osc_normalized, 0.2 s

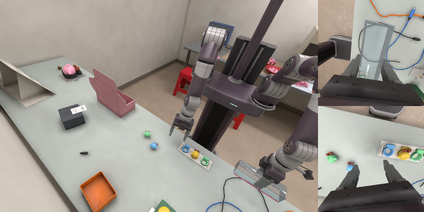R 438 -91 103, 18 -1 -98, -34 94 -7, 70. L 429 305 152, 0 0 -100, 100 2 0, 58. Base. Camera 941 71 739, -64 -40 -66, -60 79 12

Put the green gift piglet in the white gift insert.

[0.037, -0.226, -0.002, 0.038, -0.047, 0.106, -0.50, -0.001, -0.003, 0.001, 0.000, 0.000, 0.000, -0.03, 0.000, 0.000, 0.000]
